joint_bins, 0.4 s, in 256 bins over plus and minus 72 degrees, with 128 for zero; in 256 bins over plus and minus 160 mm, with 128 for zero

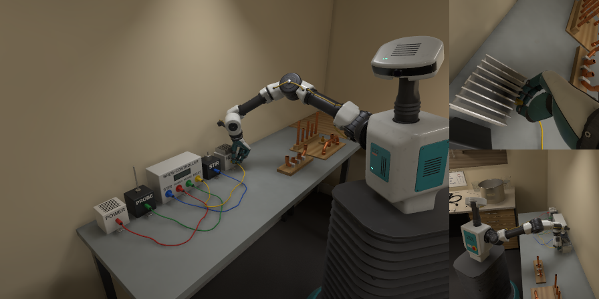R joints -37 125 69 -59 69 -43, 449 -550 48, 30 13 -95, -81 -49 -32, 9, tips 14 32 125, 24 57 125, 5 55 125, -10 42 58, -22 41 52. Torso joints 227. Base. Camera 715 671 661, -16 -90 -40, -98 19 -4

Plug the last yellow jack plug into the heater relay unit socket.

145 129 147 106 135 145 126 128 115 129 127 138 128 129 141 128 128 127 131 128 127 132 128 128 128 128
